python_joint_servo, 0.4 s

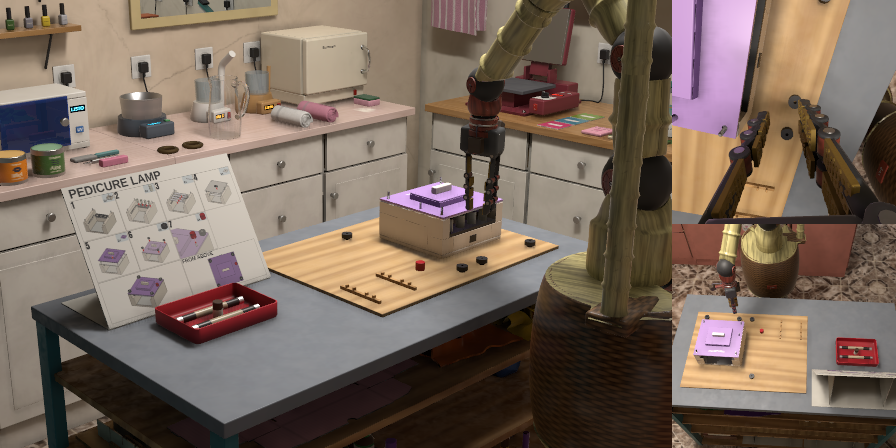R joints 24 4 35 99 0 41 -122, 491 -202 153, 1 -1 -100, -99 -15 -1, 35. Torso joints 264. Base. Camera -692 1731 844, 61 -73 -31, -77 -64 0
arm.servo_j([0.414, 0.061, 0.609, 1.728, -0.004, 0.723, -2.128])
arm.gripper.move(0.035)
torso.move(0.264)
base.move(0.000, 0.000, 0.000)

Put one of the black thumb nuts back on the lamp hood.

arm.servo_j([0.415, 0.131, 0.703, 1.749, 0.003, 0.545, -2.221])
